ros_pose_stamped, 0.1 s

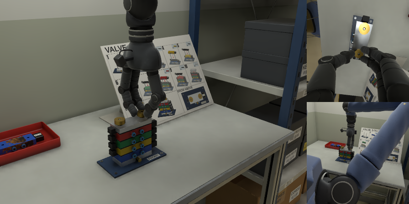R 627 -177 141, 0 0 -100, 100 -5 0, 15, tips 0 -20 176, 15 17 177, -15 18 178. Base. Camera 152 331 427, 61 -71 -36, -76 -65 0
pose: {position: {x: 0.6273, y: -0.1767, z: 0.1409}, orientation: {x: -0.723, y: -0.690, z: 0.001, w: 0.000}}
gripper: {position: 0.0148}
thumb: {thumb_x: 0.0000, thumb_y: -0.0197, thumb_z: 0.1758}
index: {index_x: 0.0152, index_y: 0.0173, index_z: 0.1774}
middle: {middle_x: -0.0152, middle_y: 0.0180, middle_z: 0.1781}
base: {forward: 0.0000, left: 0.0000, turn_left: 0.000}

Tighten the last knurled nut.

pose: {position: {x: 0.6277, y: -0.1770, z: 0.1406}, orientation: {x: -0.723, y: -0.690, z: 0.000, w: 0.001}}
gripper: {position: 0.0006}
thumb: {thumb_x: 0.0000, thumb_y: -0.0127, thumb_z: 0.1733}
index: {index_x: 0.0152, index_y: 0.0123, index_z: 0.1754}
middle: {middle_x: -0.0152, middle_y: 0.0114, middle_z: 0.1756}
